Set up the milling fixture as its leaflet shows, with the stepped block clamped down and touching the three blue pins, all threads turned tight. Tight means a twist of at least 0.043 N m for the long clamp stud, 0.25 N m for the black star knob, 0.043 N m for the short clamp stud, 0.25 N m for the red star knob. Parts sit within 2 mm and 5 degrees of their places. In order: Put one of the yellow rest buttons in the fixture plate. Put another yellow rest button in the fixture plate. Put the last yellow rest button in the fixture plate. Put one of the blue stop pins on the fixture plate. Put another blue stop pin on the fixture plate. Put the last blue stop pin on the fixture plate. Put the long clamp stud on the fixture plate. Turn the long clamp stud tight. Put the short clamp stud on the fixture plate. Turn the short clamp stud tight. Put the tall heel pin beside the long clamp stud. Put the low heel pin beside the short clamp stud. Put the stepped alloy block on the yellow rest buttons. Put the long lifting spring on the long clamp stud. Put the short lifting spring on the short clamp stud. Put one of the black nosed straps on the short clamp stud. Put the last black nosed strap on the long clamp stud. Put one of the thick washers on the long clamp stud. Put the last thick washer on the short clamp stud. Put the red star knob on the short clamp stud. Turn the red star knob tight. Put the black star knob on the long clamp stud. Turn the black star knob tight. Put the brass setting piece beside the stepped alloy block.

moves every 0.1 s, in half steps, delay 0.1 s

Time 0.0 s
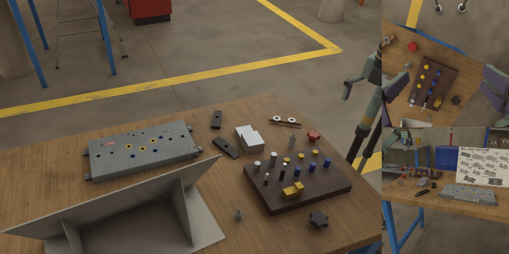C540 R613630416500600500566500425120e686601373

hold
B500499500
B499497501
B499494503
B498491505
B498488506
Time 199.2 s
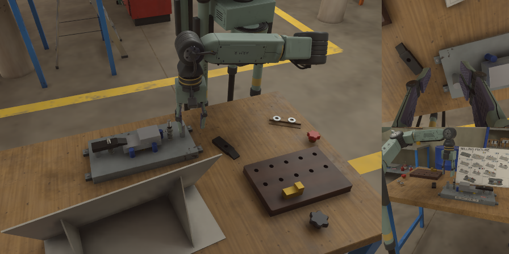C540 R498654433500600499401500489054e581606458

R595566508502442499500
R594564509502444499500
R580556508502454499500
R558540507500466500500
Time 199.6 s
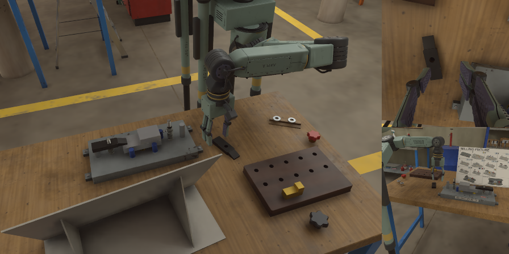C540 R517668435500600500413500450054e600613464

R532522503500480500500
R513508501
hold
R500500500
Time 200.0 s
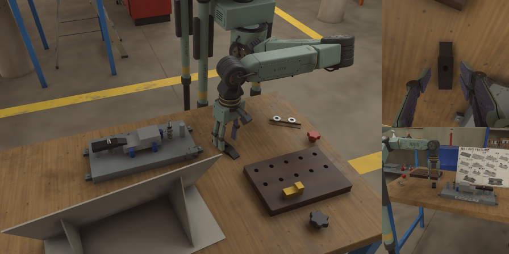C540 R523672436499600500420499440054e607615470

hold
R500508500
R500520500
R499530498
R502530499
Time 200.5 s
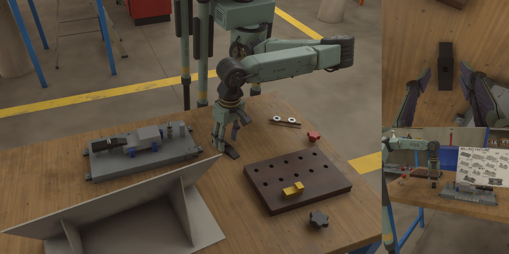C540 R523674436500600500420500440054e607615469

R500522500499502498500
R500510500
R500502500500500500500
hold
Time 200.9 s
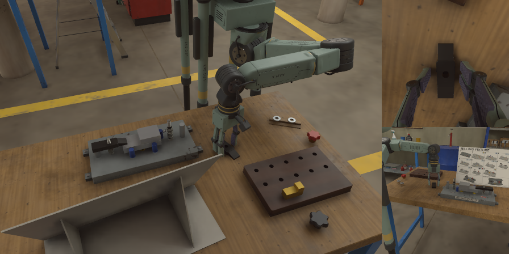C540 R523678436500600500420500441054e607617468

R500500500500500500466
hold
hold
hold
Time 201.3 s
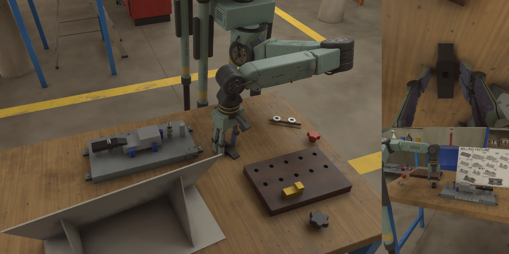C540 R523678435500600500420500441050e607617468

hold
hold
hold
hold
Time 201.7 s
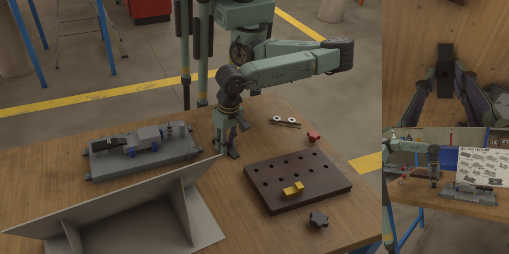C540 R523678435500600500420500441032e607617468

hold
hold
R497478499500502500500
R491456500500510500500
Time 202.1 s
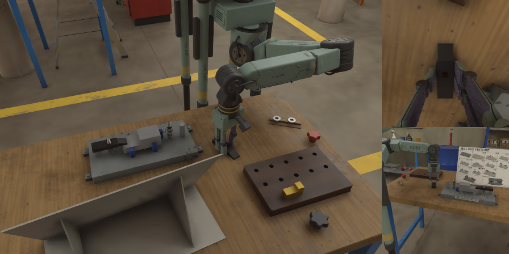C540 R523678435500600500420500441032e607617468

R469440503500536500500e476488485
R449436508500562500500e458496469
R434442510500576500500
R430446509500582500500
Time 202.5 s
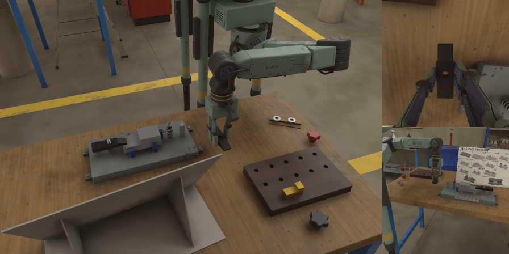C540 R516666436500600500405500468032e603615466

R430452509500584500500
R430452509500584500500
R428450510500584500500
R428450510500586500500
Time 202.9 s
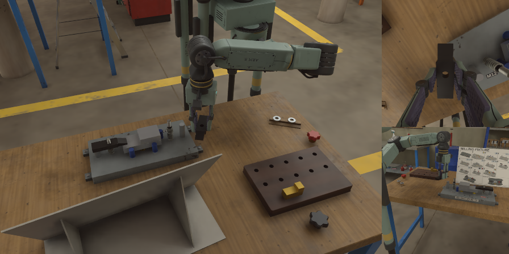C540 R501656438501600500404501527032e589614458

R430456509500584500500
R430462509501586502500e422508473
R430476509501584502500e431498483
R438492508500574500500e442486493
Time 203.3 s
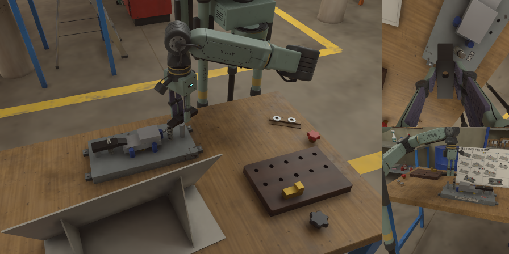C540 R487648440500600500437500577032e574614452

R452498506500556500500e456488495
R468500506500538500500
R486500502499518503500
hold
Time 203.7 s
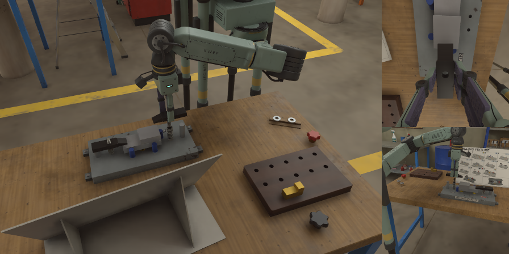C540 R478648441501600500468500595032e564612450

R500498500500500500500
hold
hold
R500506500
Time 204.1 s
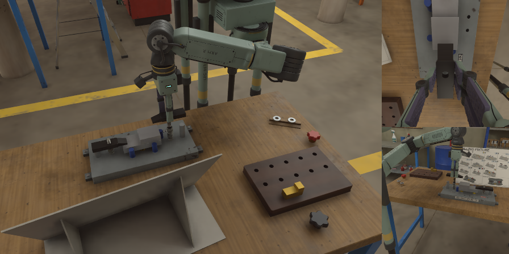C540 R477648441500600500469500595032e563613450

R500516500
R500520500
R500518500
R501524502
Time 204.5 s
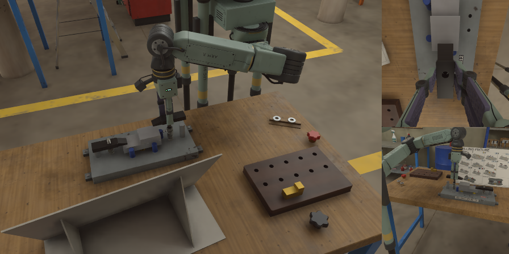C540 R477651441500600500469500595032e564614449

R501532502
R500530500
R502522499
hold
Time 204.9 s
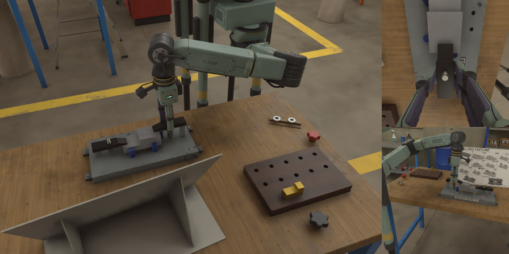C540 R477657441500600500469500595032e565617449

hold
R500502500
hold
R500504500500500500512
hold
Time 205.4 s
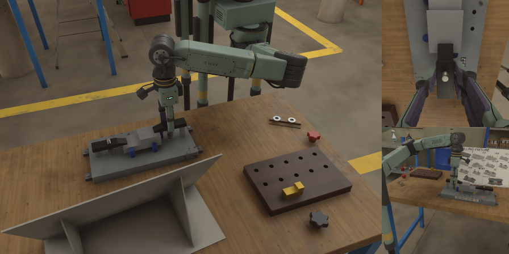C540 R478658441500600500469500595032e565617449

hold
hold
R500496500
R503478501
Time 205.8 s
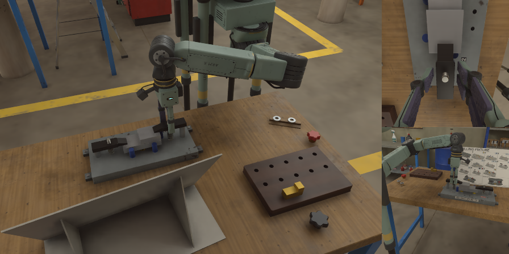C540 R478658441500600500469500595044e565617449

R511460504500502500500
R543462514500508500500
R580474523500514500500
R605494530500516500500e605498530
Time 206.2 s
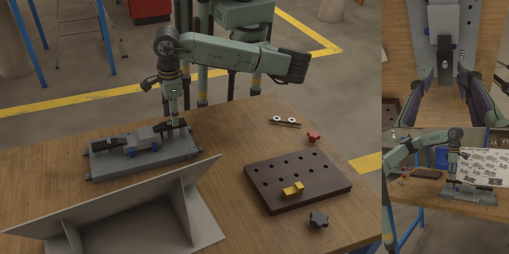C540 R483652443500600500472500596044e568615450

R613508533500518500504e615498541
R611520534502518499500e612510544
R613524533502518499500e612508555
R610526532502518499500e608506566
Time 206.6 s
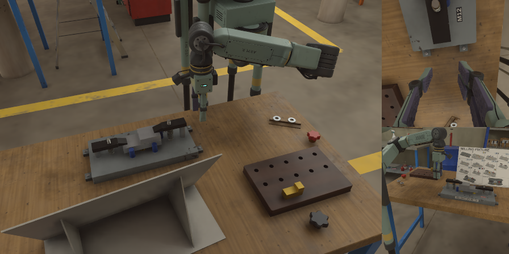C540 R506654450499600499485500599048e590615458

R614526535501518497500e607514573
R611528534502518499500e602512586
R611528534502518499500e600514596
R609526533502518499500e591510606
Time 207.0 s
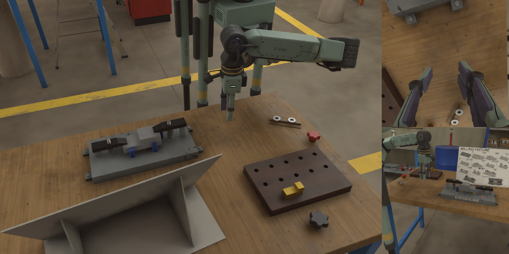C540 R529659457499600499497501600048e613618473

R610526532501518497500e584504620
R613526533501518497500e577512630
R611526534502518499500e567518636
R606526532502518499500e551516635
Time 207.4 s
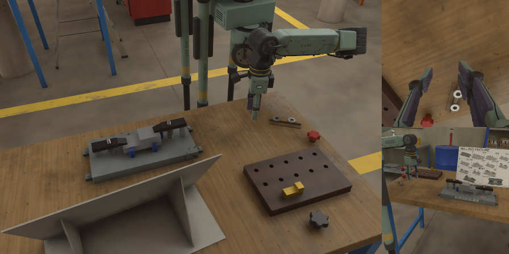C540 R551665464500600500510500599048e630620497

R601524530501516497500e537502637
R579518524499512498500e521506607
R552512514500508500500e511514565
R525506506e505514526
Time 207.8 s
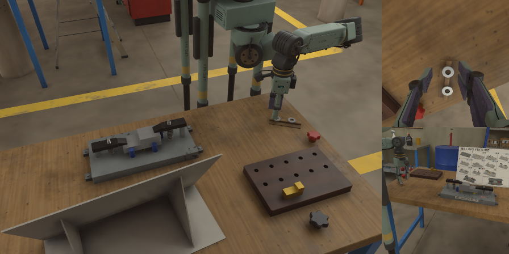C540 R569669469500600499520501598048e639623524

hold
R500500500
hold
R500502500
R500512500
